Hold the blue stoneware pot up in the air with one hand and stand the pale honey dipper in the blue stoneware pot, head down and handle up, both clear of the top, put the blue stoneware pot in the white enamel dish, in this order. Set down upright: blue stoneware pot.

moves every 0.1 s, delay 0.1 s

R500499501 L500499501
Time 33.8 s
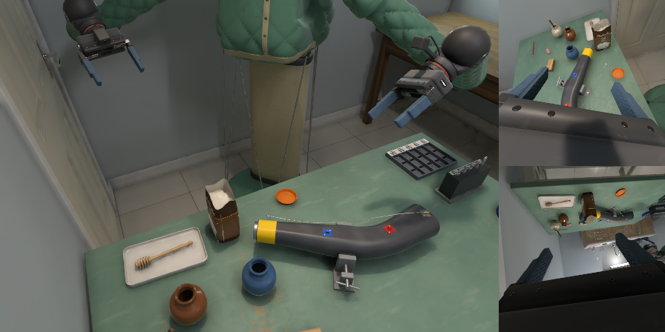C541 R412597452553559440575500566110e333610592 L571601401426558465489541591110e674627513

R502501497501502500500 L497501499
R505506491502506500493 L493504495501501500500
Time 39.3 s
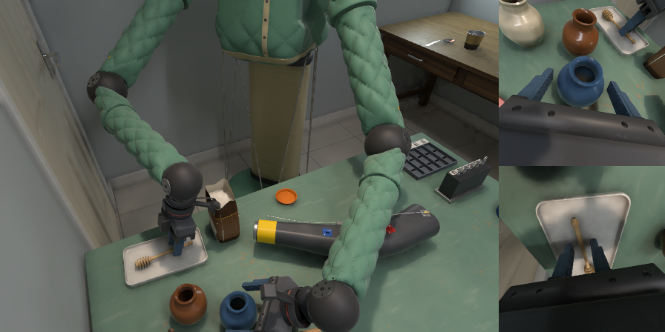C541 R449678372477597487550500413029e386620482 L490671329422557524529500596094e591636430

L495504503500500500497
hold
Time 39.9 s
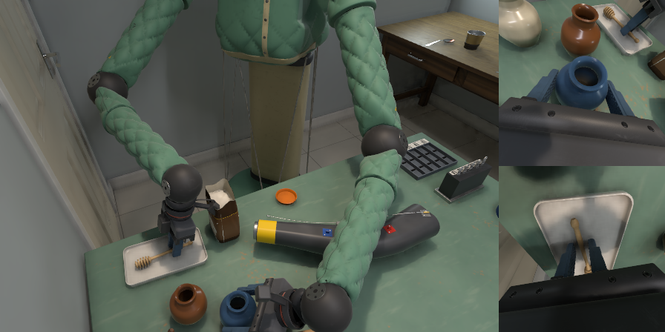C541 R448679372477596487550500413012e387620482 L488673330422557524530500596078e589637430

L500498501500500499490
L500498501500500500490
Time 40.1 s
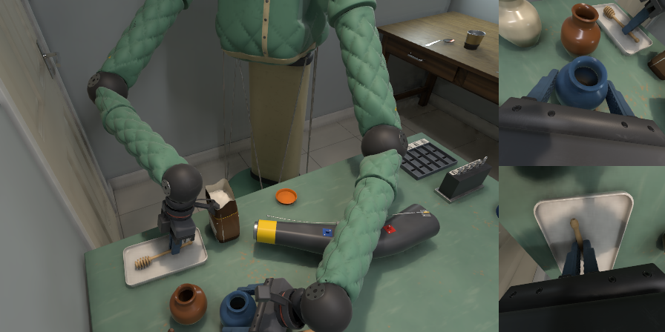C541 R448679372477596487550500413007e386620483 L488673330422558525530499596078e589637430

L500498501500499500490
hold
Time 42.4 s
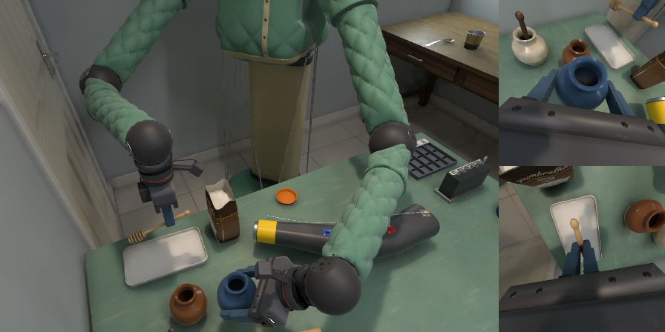C541 R451648371505599491538490408007e382615482 L488653330422558524529500596078e593633428

R509449497502507481500 L496463509
R509450497502507481500 L493466514500499500500
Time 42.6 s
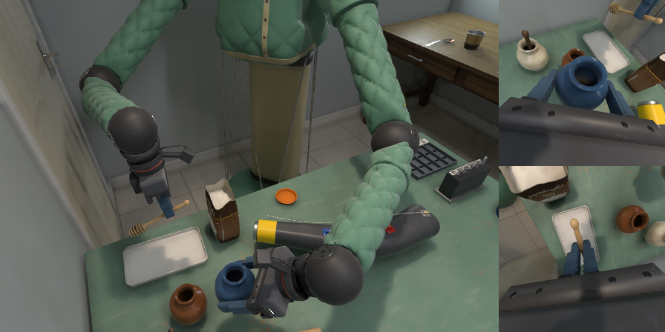C541 R453638370518598492531487406007e383615482 L488646330422558524529500596078e595631427

R508452497502507481500 L488473520501496500500
R508453496502507481500e513502492 L484477524500492501500
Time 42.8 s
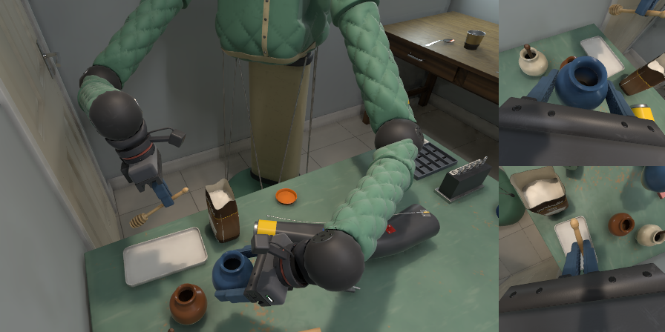C541 R455629369531595493525485404007e383615481 L487639333422558523529500596078e596630426

R508459496502506481500e515505493 L482486528500491501500
R509463496502507481500 L482491530500491501500
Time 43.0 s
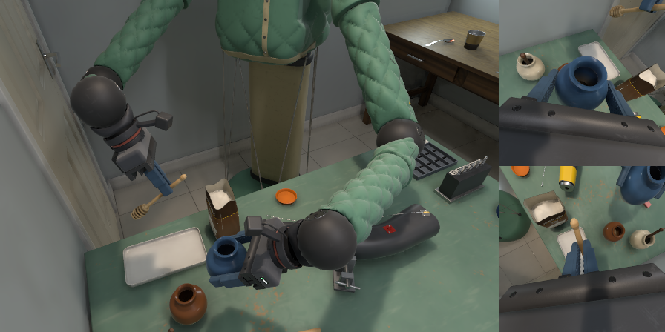C541 R457619368543590492518483403007e385615480 L484635337421558519524500597078e598631428

R508468496502507481500 L483495529500492500500
R508471496502507481500 L484497527500493500500
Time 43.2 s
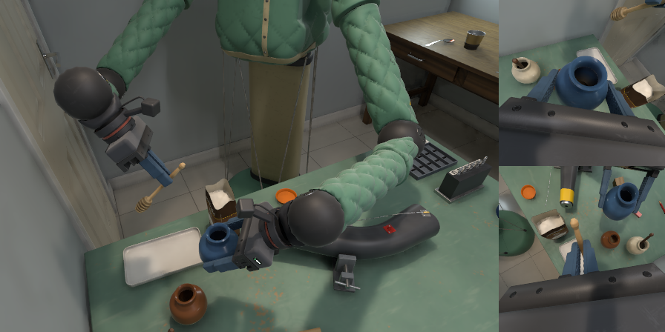C541 R458613367552585492513483402007e387617480 L481633342420557515519500598078e600634431

R507474496502507481500 L485497525500494500500
R506475496502507481500 L486498523500495501500
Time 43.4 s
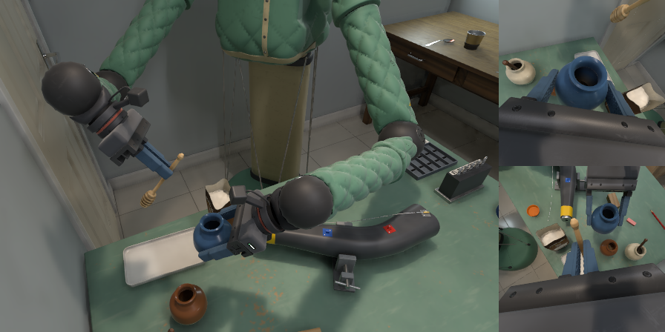C541 R460606366564576490504484401007e389619480 L477633348419558510512500599078e602637434

R507477496502507481500 L488498520500496501500
R507479496502507481500 L490498517500496500500
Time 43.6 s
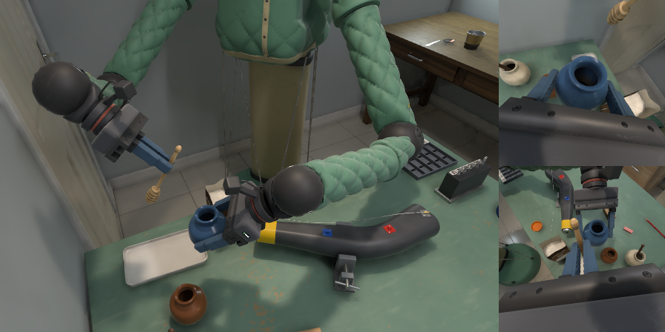C541 R462601365573567488497485401007e391621480 L474633353418557507508500600078e603639436

R506481496501507481500e521518501 L492497514500497500500
R506483497501507481500e523520503 L493498512500497500500
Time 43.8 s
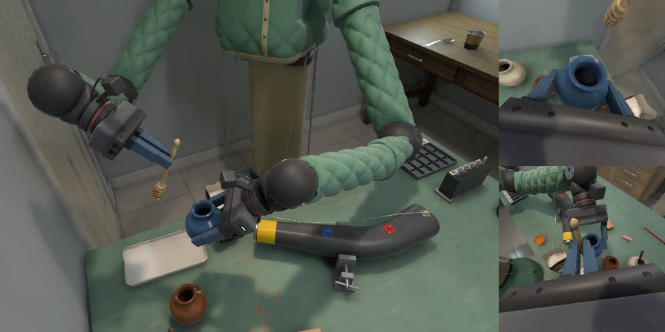C541 R463597364581557485490488401007e394624481 L472633356418557504505500600078e603640438

R507484497502507481500
R507486496502507482500 L498498503
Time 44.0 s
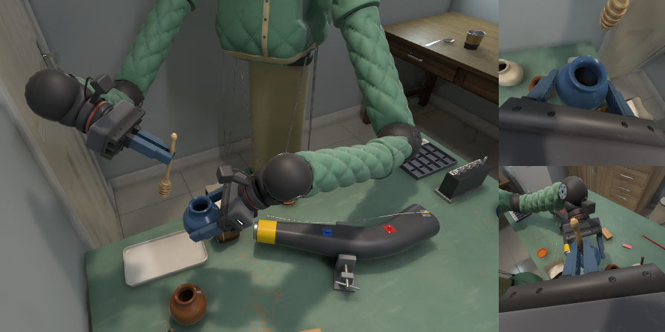C541 R465593363587546481484491402007e398629482 L470633358418557503503500600078e603641439

R511489495502506484500
R515492493501505486500
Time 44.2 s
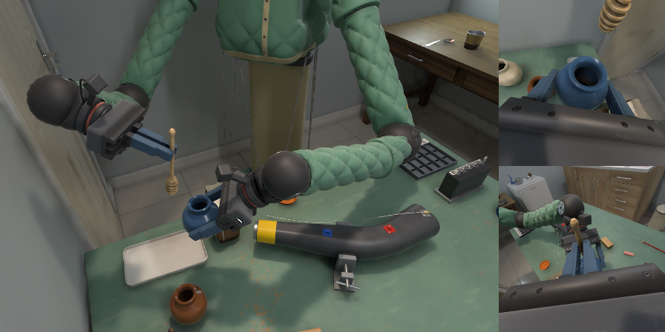C541 R466591362591535478478495403007e402633484 L470633359418557502503500600078e603641439

R517498494500504490500
R516504496500502494500
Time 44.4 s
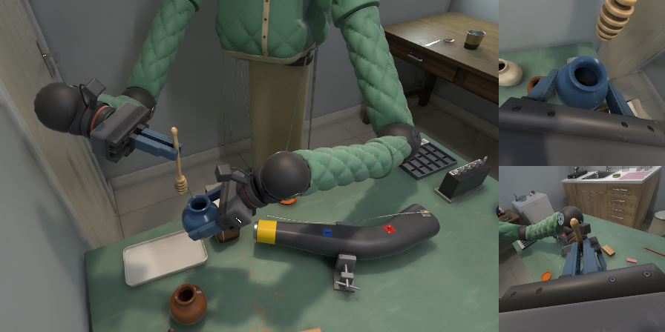C541 R469589360593526475474499403007e406636484 L470633359418557502503500600078e603641439

R510504499500501497500
R504501501
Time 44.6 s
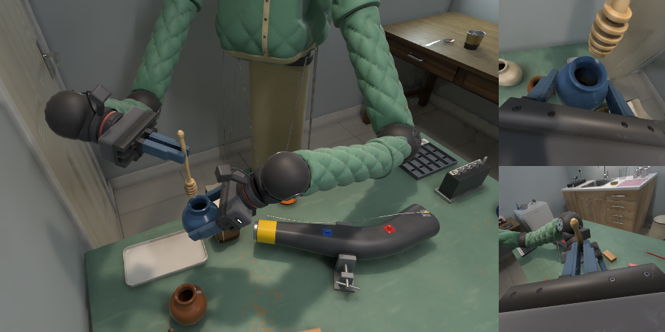C541 R473590359594521473472500404007e410638485 L470633359418557502503500600078e603641439

hold
hold
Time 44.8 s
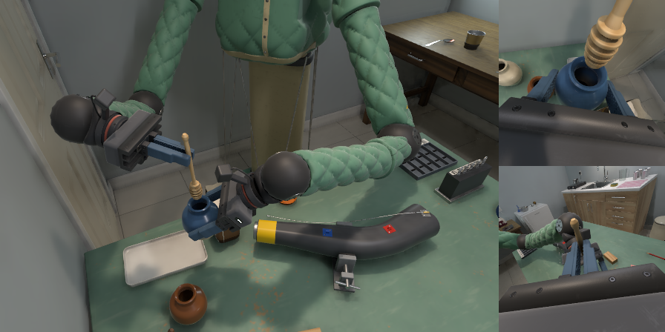C541 R474591358594520473472501404007e411639485 L470633359418557502503500600078e603641439

hold
hold
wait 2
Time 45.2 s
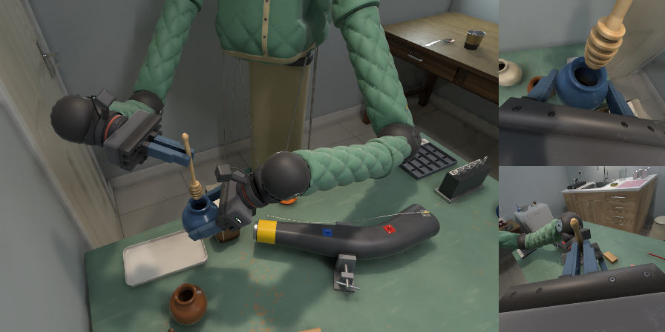C541 R474591358594520473472500404007e411639485 L470633359418557502503500600078e603641439

hold
R500503502500500501500
R501508502500501502500
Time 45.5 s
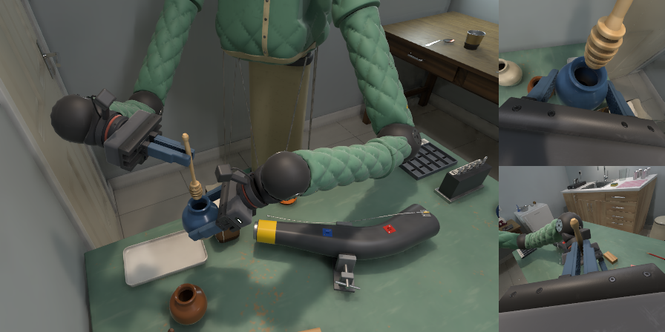C541 R474591358594520473472500404007e411639485 L470633359418557502503500600078e603641439

R501513502
R500515502e507505501
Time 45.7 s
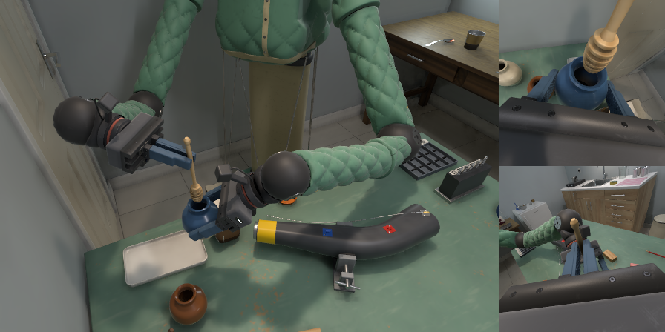C541 R474594358594522472472500404007e410639486 L470633359418557502503500600078e603641439

R500517501
R500519501
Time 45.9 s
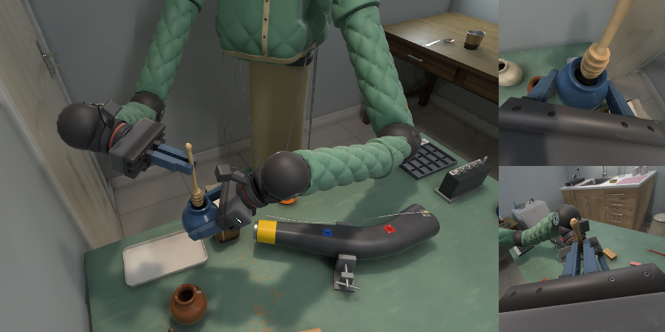C541 R474597359593522472472500404007e411641487 L470633359418557502503500600078e603641439

R499519501
R499520502
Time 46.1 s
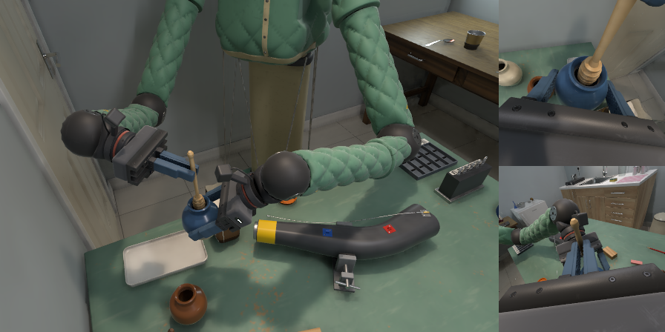C541 R474602358593522472472500404007e412642488 L470633359418557502503500600078e603642439

R499518502
R500518502
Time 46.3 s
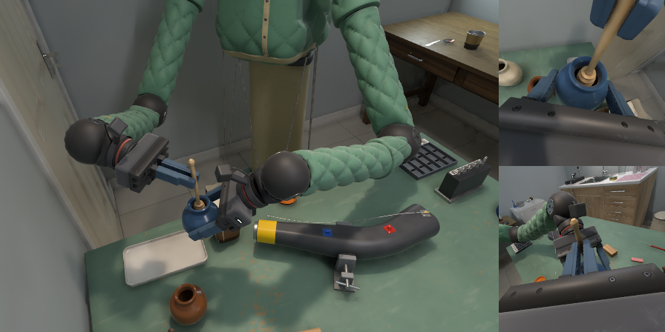C541 R474606358593522472471500404007e412644489 L470633359418557502503500600078e603642439

R500515502
R500512502
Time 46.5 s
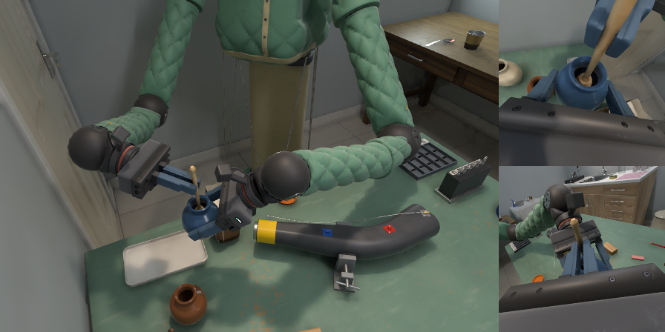C541 R474609358593522472471500404007e412645491 L470633359418557502503500600078e603642439

R499509501
R499507501e507500497
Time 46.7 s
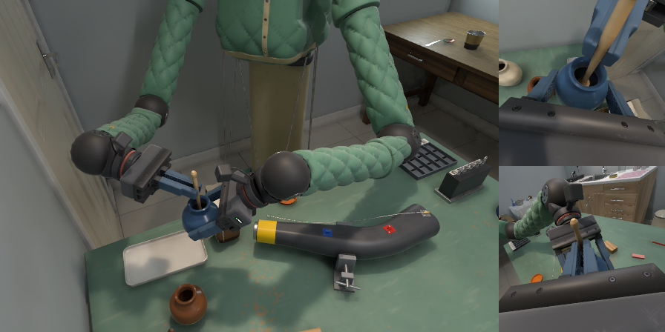C541 R474612359593522472471500404007e413646492 L470633359418557502503500600078e603642439

hold
R500500502
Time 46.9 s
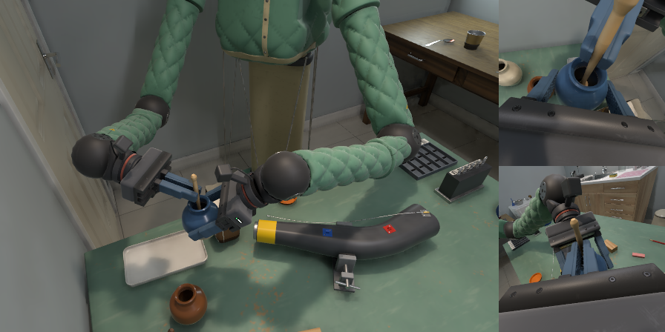C541 R474614358593522472471500404007e413647492 L470633359418557502503500600078e603642439

hold
hold
hold
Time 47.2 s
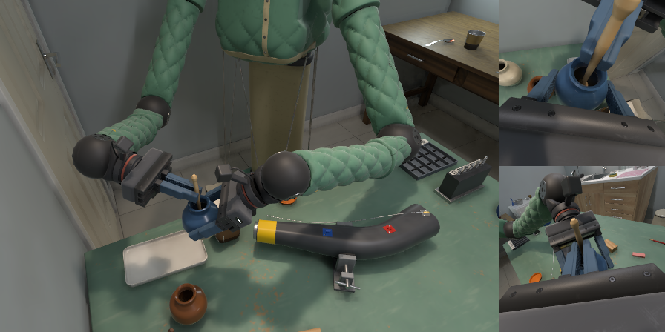C541 R474614358593522472471500404007e414647492 L470633359418557502503500600078e603642439

R500498502500500500519
hold
hold
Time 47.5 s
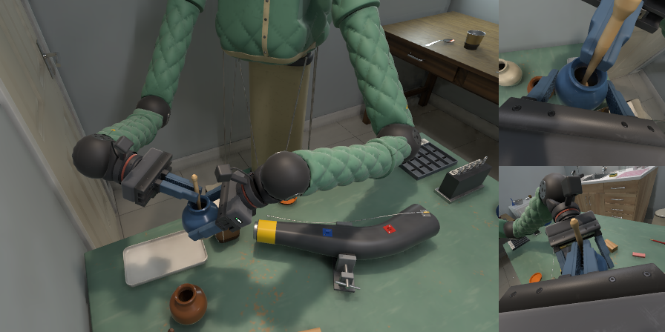C541 R474614359593522472471500404011e414647492 L470633359418557502503500600078e603642439

hold
R498498502
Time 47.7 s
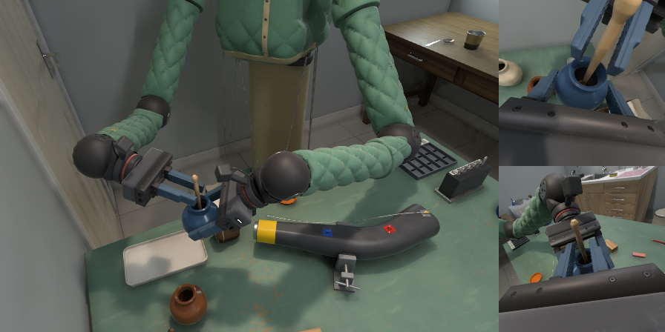C541 R474614359593522472471500404026e414647492 L470633359418557502503500600078e603642439

R491495504
R483491507500500500503
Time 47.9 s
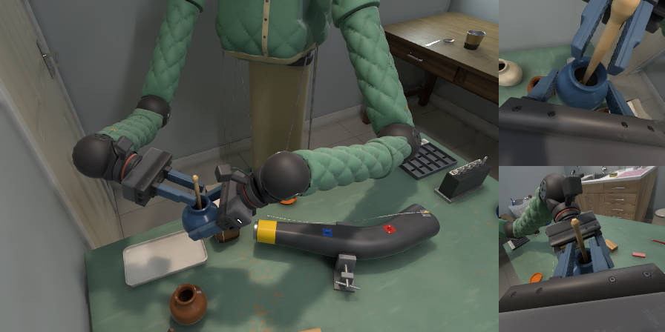C541 R474614359593522472471500404026e414647492 L470633359418557502503500600078e603642439

R479486515
R480484524500500500507 L499498502
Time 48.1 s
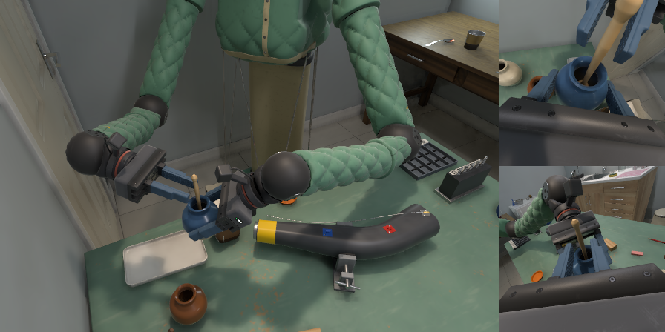C541 R470612360593522472471500404029e412647493 L470633359418557502503500600078e603642439

R489484535 L494500504500502500500
R500485543500500499507e494514521 L488503505500504500500
